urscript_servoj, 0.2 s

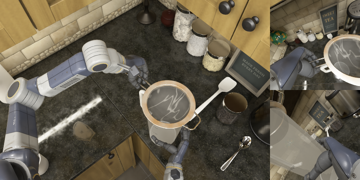R joints 7 27 -56 69 41 3 70, 564 159 1018, 17 98 -4, 99 -17 0, 96, tips 15 -20 118, 21 110 122, 4 110 123, -13 107 121, -28 103 103. L joints 61 84 -59 91 70 -88 45, 546 308 1199, 0 -26 -97, -96 -28 8, 8, tips 16 -32 125, 24 -59 126, 6 -51 125, -10 -41 61, -21 -40 55. Torso joints 673. Camera 290 -41 1913, 27 41 -87, 79 -61 -4
servoj([0.1217, 0.4771, -0.9855, 1.2001, 0.7096, 0.0549, 1.2301]) # right
rq_move(0) # right
set_thumb([0.015, -0.020, 0.118]) # right
set_index([0.021, 0.110, 0.122]) # right
set_middle([0.004, 0.110, 0.123]) # right
set_ring([-0.013, 0.107, 0.121]) # right
set_little([-0.028, 0.103, 0.103]) # right
servoj([1.0582, 1.4587, -1.0291, 1.5946, 1.2247, -1.5353, 0.7884]) # left
rq_move(233) # left
set_thumb([0.016, -0.032, 0.125]) # left
set_index([0.024, -0.059, 0.126]) # left
set_middle([0.006, -0.051, 0.125]) # left
set_ring([-0.010, -0.041, 0.061]) # left
set_little([-0.021, -0.040, 0.055]) # left
set_torso([0.673])

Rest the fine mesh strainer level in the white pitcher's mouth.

set_thumb([0.013, -0.014, 0.120]) # right
set_index([0.020, 0.103, 0.124]) # right
set_middle([0.004, 0.108, 0.123]) # right
set_ring([-0.012, 0.104, 0.122]) # right
rq_move(221) # left
set_thumb([0.016, -0.030, 0.125]) # left
set_index([0.024, -0.062, 0.125]) # left
set_middle([0.006, -0.055, 0.125]) # left
set_ring([-0.010, -0.041, 0.060]) # left
